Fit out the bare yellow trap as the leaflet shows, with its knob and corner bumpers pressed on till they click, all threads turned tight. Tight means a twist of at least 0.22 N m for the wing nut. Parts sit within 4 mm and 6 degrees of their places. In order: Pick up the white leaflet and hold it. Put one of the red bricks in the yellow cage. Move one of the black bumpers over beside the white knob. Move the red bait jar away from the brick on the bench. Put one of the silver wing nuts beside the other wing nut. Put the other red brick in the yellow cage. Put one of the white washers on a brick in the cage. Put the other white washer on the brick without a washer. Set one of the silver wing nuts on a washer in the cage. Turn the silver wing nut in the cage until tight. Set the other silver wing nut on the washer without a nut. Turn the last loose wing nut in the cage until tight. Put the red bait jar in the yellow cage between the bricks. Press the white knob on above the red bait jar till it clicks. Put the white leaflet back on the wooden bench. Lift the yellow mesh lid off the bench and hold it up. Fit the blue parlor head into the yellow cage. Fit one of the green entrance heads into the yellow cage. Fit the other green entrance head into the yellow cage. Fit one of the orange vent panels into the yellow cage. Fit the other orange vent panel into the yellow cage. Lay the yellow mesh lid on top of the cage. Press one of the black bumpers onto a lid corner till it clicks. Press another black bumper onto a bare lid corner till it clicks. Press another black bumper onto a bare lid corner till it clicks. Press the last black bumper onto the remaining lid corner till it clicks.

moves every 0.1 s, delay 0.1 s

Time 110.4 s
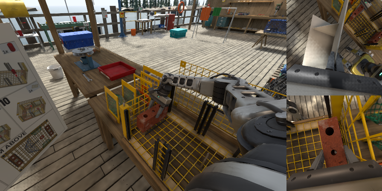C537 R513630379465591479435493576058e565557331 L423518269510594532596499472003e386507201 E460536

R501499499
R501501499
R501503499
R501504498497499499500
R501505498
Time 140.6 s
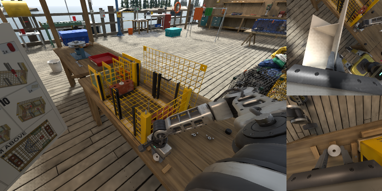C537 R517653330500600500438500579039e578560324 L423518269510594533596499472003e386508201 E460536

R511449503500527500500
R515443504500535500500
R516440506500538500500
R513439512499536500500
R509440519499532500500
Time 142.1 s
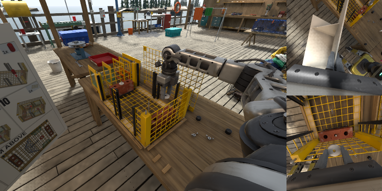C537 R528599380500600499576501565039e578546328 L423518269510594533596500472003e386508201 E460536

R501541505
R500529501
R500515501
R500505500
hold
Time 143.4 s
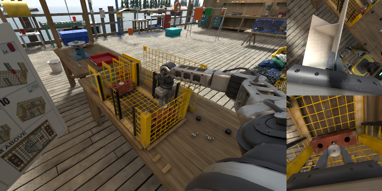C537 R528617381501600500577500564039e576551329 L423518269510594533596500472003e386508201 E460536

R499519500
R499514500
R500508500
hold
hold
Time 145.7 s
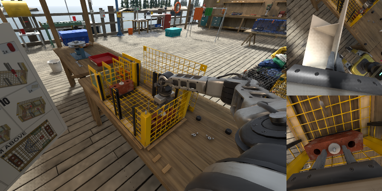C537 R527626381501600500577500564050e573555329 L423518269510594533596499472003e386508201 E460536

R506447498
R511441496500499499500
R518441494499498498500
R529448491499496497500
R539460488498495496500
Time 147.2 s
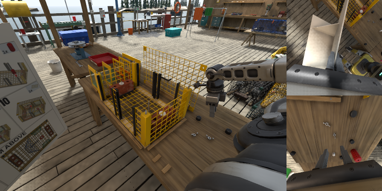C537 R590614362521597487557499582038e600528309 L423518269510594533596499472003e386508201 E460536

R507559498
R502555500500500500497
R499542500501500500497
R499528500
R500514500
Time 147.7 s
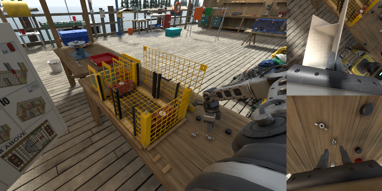C537 R593642361522597486556500583035e594540316 L423518269510594533596500472003e386508201 E460536

hold
hold
hold
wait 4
R504511498500502500500
R507521496499504500500
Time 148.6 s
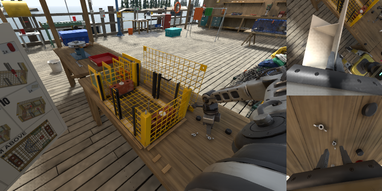C537 R593644362522597486556499583035e593543318 L423518269510594533596499472003e386508201 E460536

R507526495499503500500
R506525496500502500500
R505522496e491513505
R503518498
R501510500
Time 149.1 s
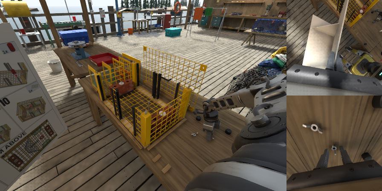C537 R596656359521596484560500580035e589550319 L423518269510594533596500472003e386508201 E460536

hold
R500500500
R500500500500500500494
hold
R500500500500500500494
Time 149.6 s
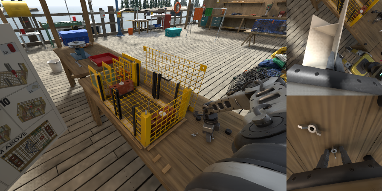C537 R596659359521597484560500580029e588552320 L423518269510594533596500472003e386508201 E460536

hold
R500500500500500500494
hold
R500500500500500500494
hold
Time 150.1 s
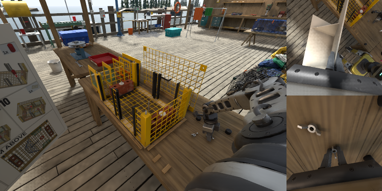C537 R596659359521596484560500580018e588552320 L423518269510594533596499472003e386508201 E460536

R500500500500500500494
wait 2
R499488500
R499474500
R498461501
R495453501500501500500
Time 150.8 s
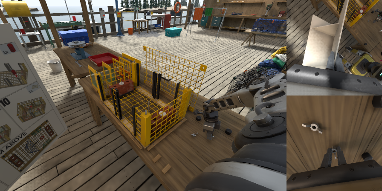C537 R596654359521596485559500580017e590548319 L423518269510594533596499472003e386508201 E460536

R492446503
R489442504500501501500
R485441505500502501500
R481443506
R471449509499503500500
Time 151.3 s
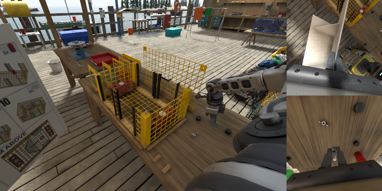C537 R590622361520597485561499579017e599530311 L423518269510594533596500472003e386508201 E460536

R462455512500504501500
R456459514500504501500
R454461515500505501500
R452463516500505500500
R451466516500505500500
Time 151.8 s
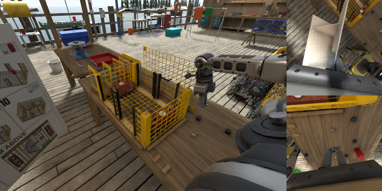C537 R568598368518597484567500574017e594535317 L423518269510594533596500472003e386508201 E460536

R448476517499505500500
R444487518499505500500e457518532
R441497519499505499500e450514531
R443505518500505499500e450511526
R457526513500504500500e462512516
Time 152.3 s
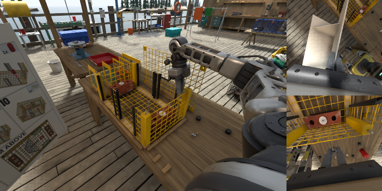C537 R539589378517597481574500567017e571544332 L423518269510594533596500472003e386508201 E460536

R473545509500503500500e474514508
R487553505
R494550502
R498539501
R499527500
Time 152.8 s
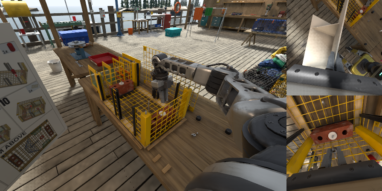C537 R528612381517596480576500565017e561552334 L423518269510594533596500472003e386508201 E460536

R500513500
hold
R500500500500501500500
hold
hold
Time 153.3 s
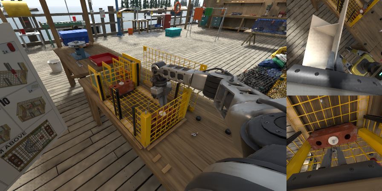C537 R528617381517597480577500564017e560554334 L423518269510594533596500472003e386508201 E460536

R500499500
hold
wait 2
R501507500
R501513500
R500515500
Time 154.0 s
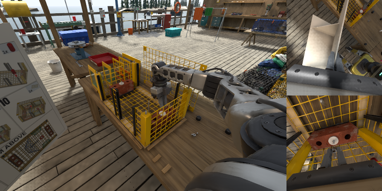C537 R528618381517597480577500564017e560554334 L423518269510594533596499472003e386508201 E460536

R500512500
R500507500
hold
hold
R500500499
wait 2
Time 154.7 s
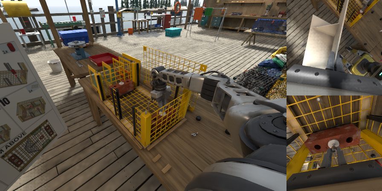C537 R528623381517596480577500564017e559556334 L423518269510594533596499472003e386508201 E460536

hold
R500502500
R500505500
R500506500
R500506500
R500506500
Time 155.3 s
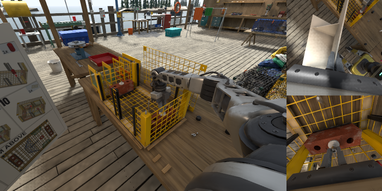C537 R528624381517596480577500564017e559556334 L423518269510594533596500472003e386508201 E460536

R501506500500499500527
hold
R500501500
hold
hold
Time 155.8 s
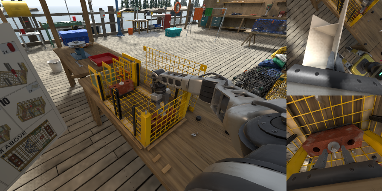C537 R528627381517596480576500565044e558557334 L423518269510594533596500472003e386508201 E460536

hold
R496502498
R494503494
R500503487
R507501482
R503500482
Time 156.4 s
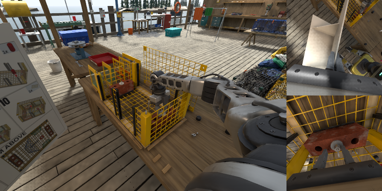C537 R528628377517596480576500565044e560558333 L423518269510594533596499472003e387508201 E460536

R494500485
R488500489
R484500492
R481500501
R479500511
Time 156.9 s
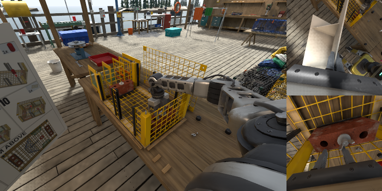C537 R522628372517596480576500564044e562558332 L423518269510594533596500472003e386508201 E460536

R482500519
R485500521
R497500519
R507500515501500500500
R513500512
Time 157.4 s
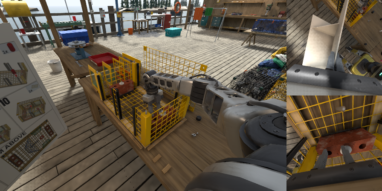C537 R518628381517596480577500564043e550559335 L423518269510594533596499472003e386508201 E460536

R516500508
R519500498
R520500487
R517499480
R511499478
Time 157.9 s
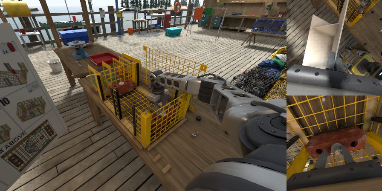C537 R526628379517597481576499565044e557558334 L423518269510594533596499472003e386508201 E460536

R501500481
R492500485
R487500489
R484500493
R480500503
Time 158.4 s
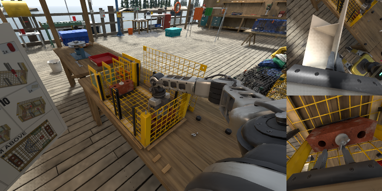C537 R525628371517597481577499564044e565557332 L423518269510594533596500472003e386508201 E460536

R478500514
R482500519
R487500520
R500500518
R508500516
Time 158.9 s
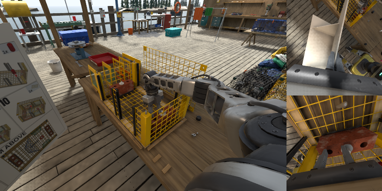C537 R517628379517597480577500564044e553559334 L423518269510594533596499472003e387508201 E460536

R513500512
R514500508
R510500504
hold
hold
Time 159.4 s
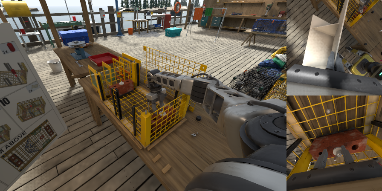C537 R522628383517597480577500564044e551558335 L423518269510594533596500472003e386508201 E460536

hold
R510500491
R518500482
R517500478
R510499480
R499499483
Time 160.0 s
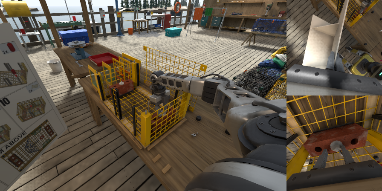C537 R528628377517597481576499565044e563557332 L423518269510594533596500472003e386508201 E460536

R490500485
R486500489
R484500494
R480500506
R478500517
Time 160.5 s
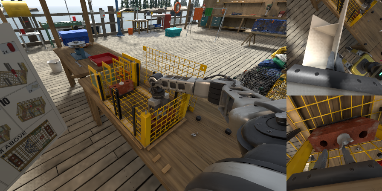C537 R524628371517597481576499564044e564558332 L423518269510594533596500472003e386508201 E460536

R482500520
R489500519
R502500517
R510500515
R514500511
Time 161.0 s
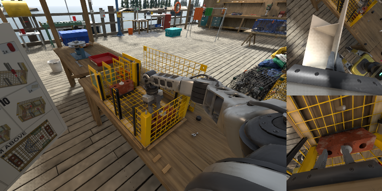C537 R518628381517596480577500564043e550559335 L423518269510594533596500472003e386508201 E460536

R516500505
R519500493
R521500483
R517500479
R509500481
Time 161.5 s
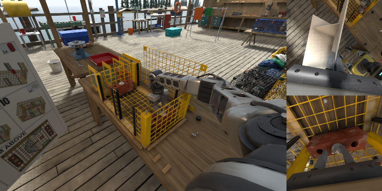C537 R526628379517597481576500565044e559558333 L423518269510594533596499472003e386508201 E460536

R497500483
R489500485
R485500489
R484500495
R480500508
